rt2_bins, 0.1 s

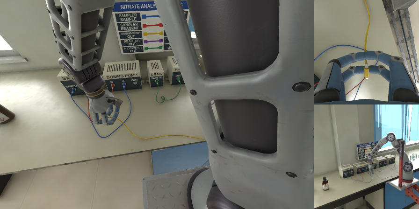R 626 330 106, -3 -5 -100, -91 42 1, 0, tips 17 -6 129, 18 3 129, -18 11 128, -18 -11 127. Base. Head -9 49. Camera 304 178 538, 65 -10 -75, -15 -99 0

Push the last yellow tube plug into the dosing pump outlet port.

0 141 120 127 129 127 106 255 128 128 128 128 128 128 128 128 128 128 128 128 128 128 128 128 128
